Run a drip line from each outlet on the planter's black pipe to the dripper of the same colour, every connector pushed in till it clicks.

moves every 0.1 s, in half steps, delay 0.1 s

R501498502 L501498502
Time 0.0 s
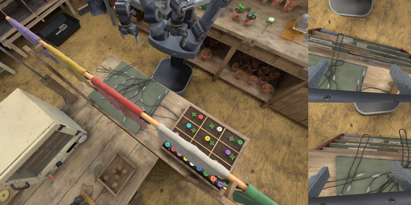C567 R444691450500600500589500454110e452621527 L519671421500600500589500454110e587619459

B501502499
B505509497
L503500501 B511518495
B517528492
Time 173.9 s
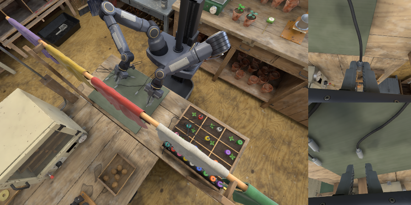C567 R410735389449577462560500420020e411653474 L475716336462577448580500441011e564631378

R485532486498476501500
R493530492498484501500
R499526496e486526496
R500524500e487526492
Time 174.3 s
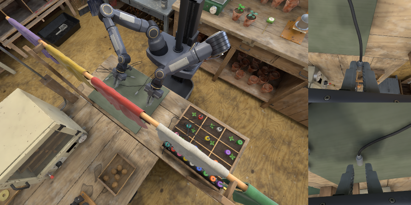C567 R407742386455576454571500430020e408657476 L475716336462577448580500441011e564631378

R500520500e491520493 L501498502
R500510500e495512493
hold
hold
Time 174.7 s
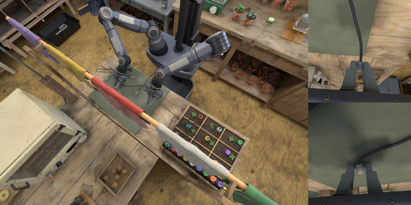C567 R407746386455576454571500429020e406661475 L475716336462577448580499441011e564631378

R501500502500500500480
hold
hold
hold
hold
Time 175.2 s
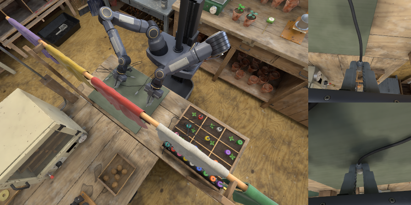C567 R407746386455576454571500429011e406661475 L475716336462577448580500441011e564631378

hold
R503488501499500503500 L503488501499500503500
R502470499498500505500 L504472499496498506500
R500436500492502507500 L511444496494490513500
R501408502484508503500e525452536 L516422492497478522500
R501396504471528485500e527452548 L520424491511460536500
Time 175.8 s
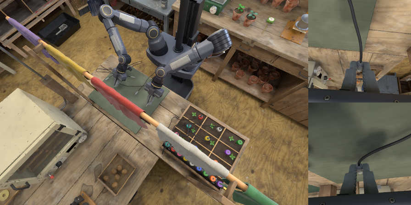C567 R406737386451573452570499429011e410654479 L476708335460573444583503445011e569628384

R501404504461546463500e526462548 L520442491527446548500
R501420502460556448500e520472544 L520460491536440555500
R503434503462558441500e514482540 L521468493541440556500
R505446502463558437500e511490536 L521474493540440554500
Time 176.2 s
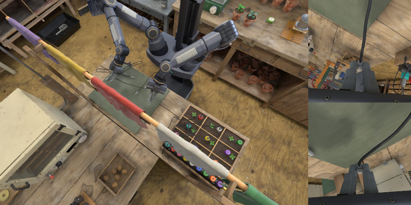C567 R407718387455573449537463415011e415648489 L480697333458570443590541484011e575625390

R505450502465556438500e508496535 L517476494540442554500
R505454502467556435500e503500533 L518480496542442553500
R507454502468554435500e501504534 L518482496542442553500
R509456501470552432500 L517482494542442553500
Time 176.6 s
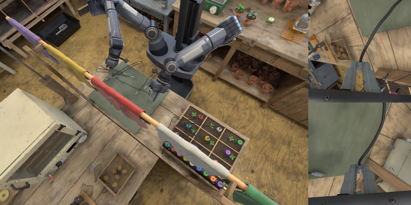C567 R408708387468577445479438424011e416647496 L484692331455570446563569536011e578624394

R509454501473552429500 L517482494545440554500
R507452502475550428500 L519482493544442552500
R509452501474548426500 L519484493544442552500
R509448501477544428500 L519484493542444553500
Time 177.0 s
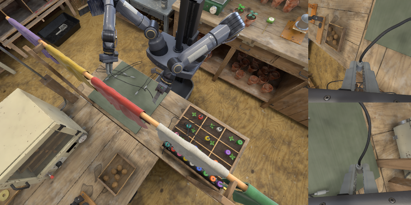C567 R409699387487577438425451455011e416649502 L487689330451570448512565575011e581623398

R509440501478544425500 L521480493543442555500
R507430502479540433500 L523478492545442554500
R505428502481532447500 L522478490542446553500
R504442501487518469500 L524474489537452551500
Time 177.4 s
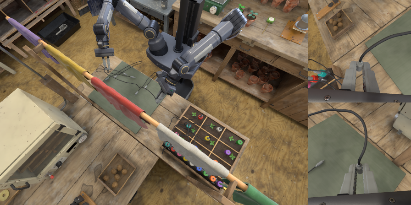C567 R410688387502570428402487484011e415652507 L490685328446567448463537585011e583622402

R503464501492508488500 L524472489530458542500
R503482501 L520474491519470529500
R503494501 L515480495508486516500
L509488497502494506500
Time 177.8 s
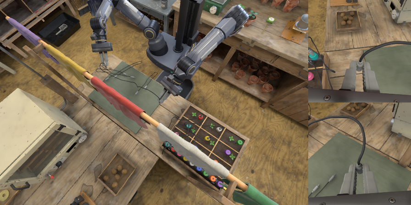C567 R410679387505564423400501494011e416652509 L495680326443561445432501573011e586622407

hold
L501500502500500500500
hold
hold
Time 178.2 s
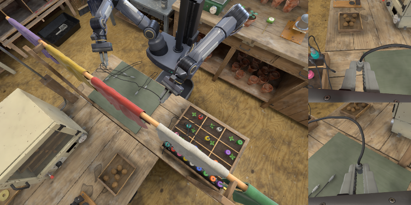C567 R410679387505564423400500494011e416652509 L495679325443561445431500572011e586622408

L503498501
hold
hold
B500502500
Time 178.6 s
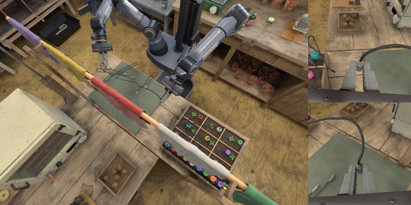C567 R410679387505564423400500494011e416652509 L496679325443561445431500572011e586622408

B500510500
B500520500
B501532500
B501541500
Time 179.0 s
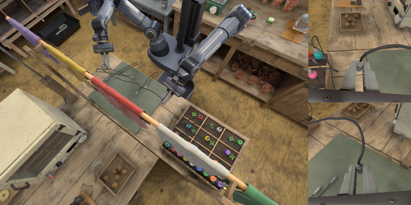C567 R415679384505564423400501493011e419652507 L500679322443561445431500572011e589622405

B501550500
B501556501
B502564501
B502567500
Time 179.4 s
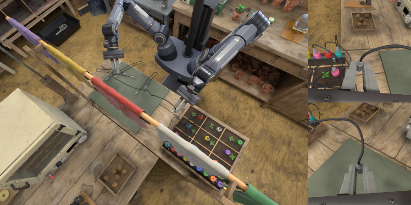C567 R435679369505564423400500493011e441652490 L520679307443561445431500572011e611622389

B501568500
B501569500
B501568501
B501564501
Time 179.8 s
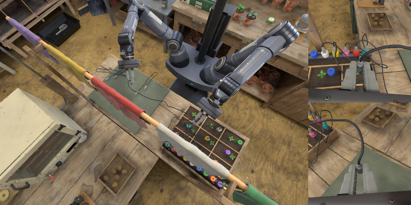C567 R456679353505564423400500493011e459652478 L541679292443560445431500572011e628622376

B501561500
B502555500
B501546500
B501537501
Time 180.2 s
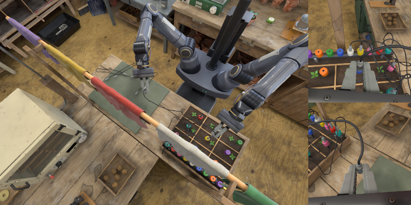C567 R478679337505564424400500493011e483652459 L563679276443561445431500572011e653622359

B501527500
B501516500
hold
hold
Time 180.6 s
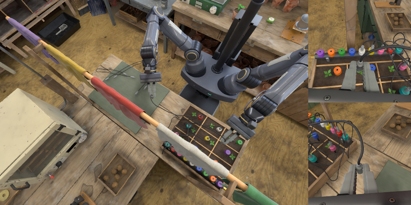C567 R484679332505564424400500493011e489652455 L570679271443561445431500572011e659622354

B500500500
hold
hold
hold
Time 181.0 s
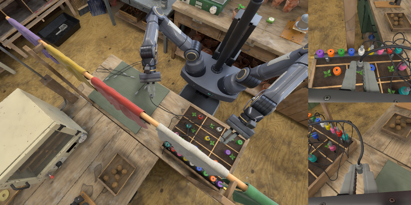C567 R484679333505564423400500493011e489652455 L569679271443561445431500572011e659622354

hold
R509504497 L498504494
R523512488 L490510484
R547528471 L476518462
R568542457 L462526441
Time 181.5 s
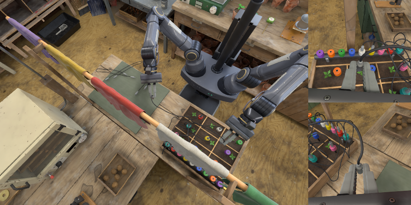C567 R487681331505564423400500493011e490650452 L568680269443561445431500572011e657622349

R579550449 L450532420
R578548451 L443536410
R558532467 L443548412
R532516482 L449562422498502501500
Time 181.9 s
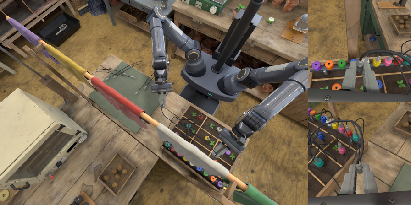C567 R502691320505564423400500493011e492644442 L556688251443561445431500572011e646629329

R513506495 L462572446
L475574464
L488552483
L496530495
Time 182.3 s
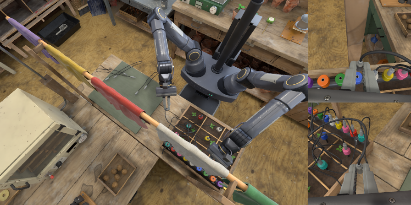C567 R505693318505564423400500493011e492643440 L549701241442561445431500573011e639635319

L502512499
hold
hold
hold
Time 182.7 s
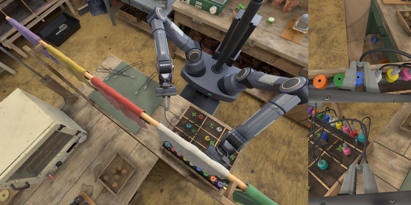C567 R505693318505564423400500493011e492643441 L548706240442561445431500573011e637636318

L501516504503500497500
L501534504506500494500
L501538504507500495500
L501532504503500497500
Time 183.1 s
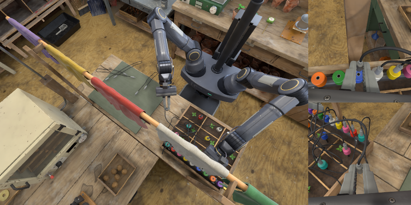C567 R505693318505564423400500493011e492643441 L548711240444564447431500573011e635638316

L501526504
L501522502
L501522502
L503526501
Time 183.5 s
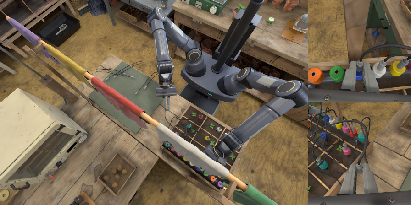C567 R505693319505564423400500493011e492643441 L548715240444564447431500573011e633639315

L503532501
L503538501
L501538502
L503526503
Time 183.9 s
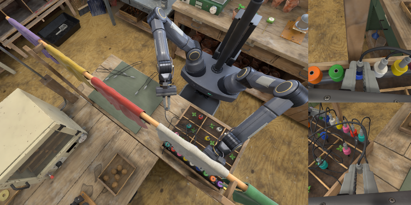C567 R505693319505564423400500493011e492644440 L548717240443562446431500573011e631639315

L503514503
L503502503
L503500503
hold
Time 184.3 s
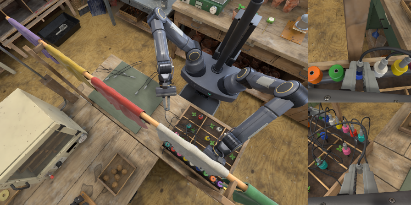C567 R504693318505564423400500493011e492644440 L548717240444564447431500573011e632639315

L501500504
hold
L501500504502500499510
L501500504502500499509
hold
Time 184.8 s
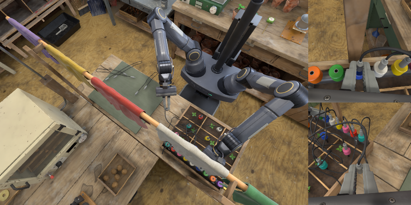C567 R505693318505564423400500493011e492643441 L548717240444564447431500573011e632639315

hold
hold
hold
R503498501 L503496501
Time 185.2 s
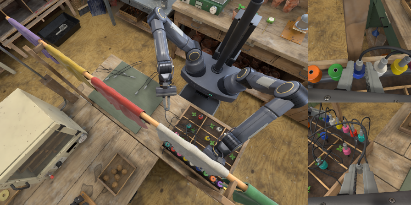C567 R505693319505564423400500493011e492643441 L548718241444565448431500573020e633639315

R508500493 L508490506
R517502481 L515480512
R538504457 L528452524496500499500e520466538
R559502433 L539424533490500501500e532452561
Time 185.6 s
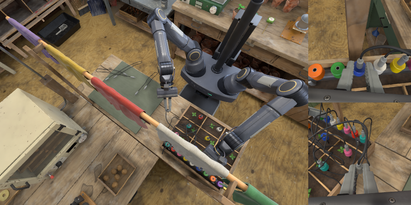C567 R507693315505564424400500493011e492643438 L550715242445565447431500573020e634638316

R576498414 L554398532485496505500e549448574
R588494401 L568388525482494502500e560454581
R594494393 L589400513475498483500e556462580
R592498393 L603430502471504459500
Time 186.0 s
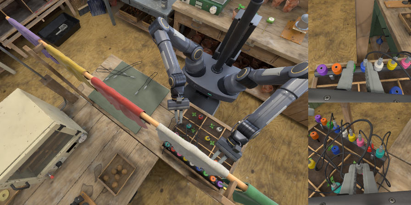C567 R525693293506564424400500493011e497641411 L565692248447557437430512570020e647626335

R590512394 L604460495470510439500
R584528400500502500500 L599486493471514425500
R567550415 L601500492474514416500
R548562438 L604504493481512416500
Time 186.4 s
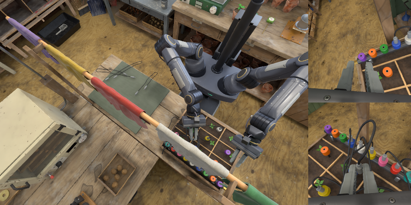C567 R542699272505565424400500494011e505647386 L587687246472563428455558568020e652623343

R526552465498500501500 L607498498486506424500
R511534488 L603490502489500440500
R502512499 L572486504494498464500
L542488504497496484500
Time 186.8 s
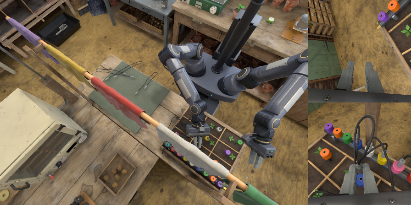C567 R546707267505564424400500494011e508650380 L607686245498564423486576563020e655622348

R498500501 L516494503
hold
hold
hold
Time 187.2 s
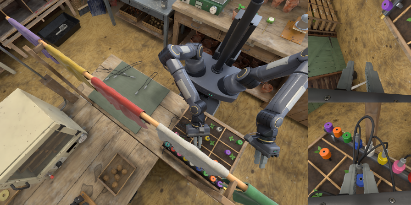C567 R545707267505564424400500494011e508651380 L609685245500563423486577563020e655622348

hold
hold
hold
L497496503
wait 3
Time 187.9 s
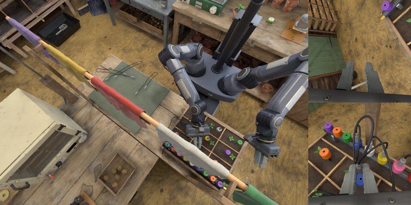C567 R545707267505564424400500494011e508651380 L608685245500563423486577563020e655622348

R501516504503500501500
R502534506506500500500
R502538506
R500532506
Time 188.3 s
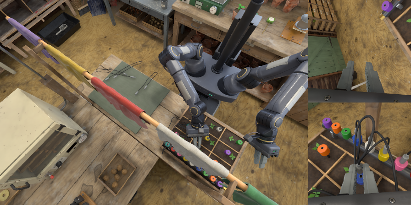C567 R546713267505567425400500494011e508652378 L608685245500563423486577563020e655622348

R499526504
R501524504502500499500 L501498504
R501524502
R499528504
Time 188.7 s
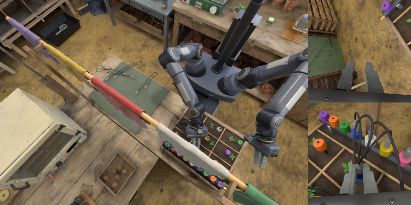C567 R546717267505567426400500494011e508653377 L608685245500563423486577563020e655622348

R499532504
R499538504
R499532504
R499530504507500502500
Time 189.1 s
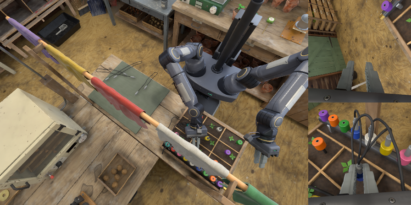C567 R546718267505565424400500494011e508654377 L608685246500563422486577562020e655622348

R499518503
R499506503
R499504504
hold
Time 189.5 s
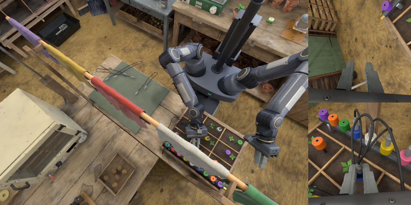C567 R546718267505566425400500493011e508654377 L608686245500563423486577563020e655622348

R501502504
hold
R501498502500500500500
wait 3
R499498503500500500510
R499498503500500500509
hold
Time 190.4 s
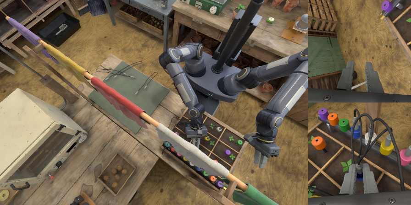C567 R546718267505567426400500494011e508654377 L608685245500563423486577563020e655622348

hold
hold
hold
R501498504
R501496508
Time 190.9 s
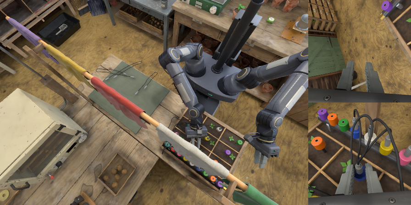C567 R545718267505567426400500494020e508654377 L608685245500563423486577563020e655622348

R500490517499498503500
R496464531496498506500
R491434548493496509500
R483408559490498514500
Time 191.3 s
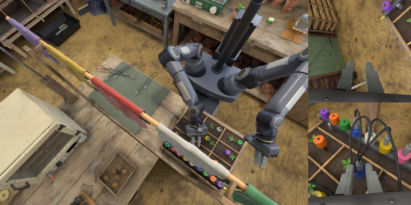C567 R545715270504566425400498493020e508651380 L608685245500563423486577563020e655622348

R471396563487500517500
R450398569486500526500
R429416574489500536500
R418442574495494553500
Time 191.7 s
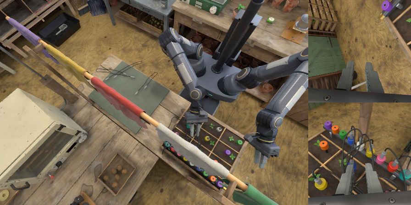C567 R537693285495558419402481493020e509634404 L608685245500563423486577563020e655622348

R413466573504486571500
R413488571512482581500
R413496571518482581500
R408500577524486579500
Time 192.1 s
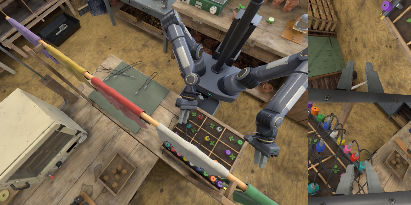C567 R519687300474553419425436481020e513628420 L608685245500563423486577563020e655622348

R404500583527488575500
R410496581525496563500
R420488575519502546500
R445486555512506528500
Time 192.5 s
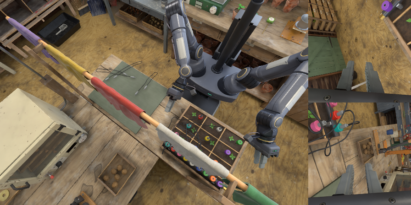C567 R502687315455550426462414465020e517625429 L608685245500563422486577563020e655622348

R469488532505506513500
R488494515
hold
hold
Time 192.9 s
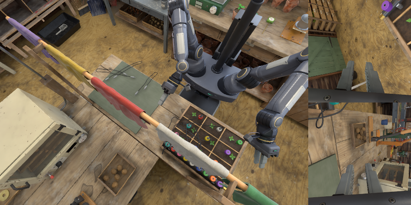C567 R494685323447547430473412461020e521623435 L608685245500563423486577563020e655622348

hold
B500498500
B500490500
B500477499
B500464498
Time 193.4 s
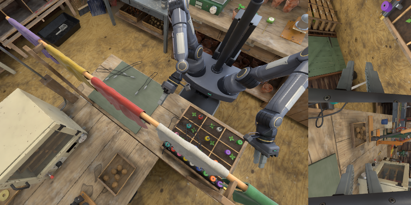C567 R493684324446547430473412461020e517623438 L607686246500563423486577563020e652622351

B500453498
B500444498
B500437497
B501436497
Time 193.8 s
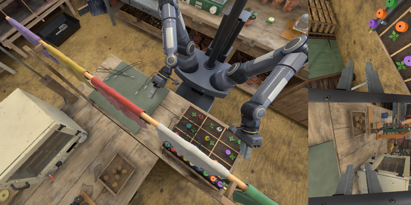C567 R477684335446547430473412462020e504623447 L591685257499563423486577563020e638622359

B501437497
B500441497
R503498501 B500448497
B500458498
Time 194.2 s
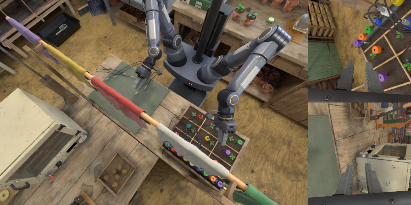C567 R452685353446547431472412462020e479623466 L565685274499563423487577563020e612622377

B500471499
B500483499
hold
hold
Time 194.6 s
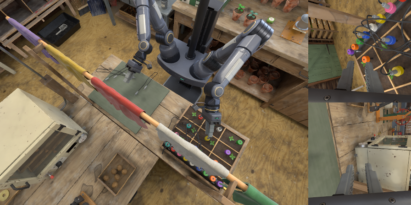C567 R443685360445547431472412462020e472623471 L556685280499563422487577563020e605622382

hold
hold
hold
R490500508501502502500 L495494510498502501500
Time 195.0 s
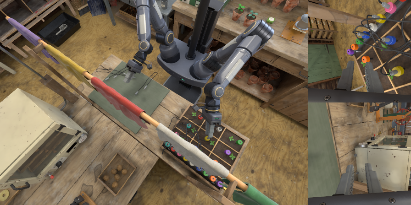C567 R443685360445547431472412462020e472623471 L556685280498563423487577563020e605622382

R477500512504502505500 L486488520498506501500
R448502527516500520500 L465476544495514498500
R425502539528496537500 L446466568494524494500
R414504545540488554500 L426464590491534486500
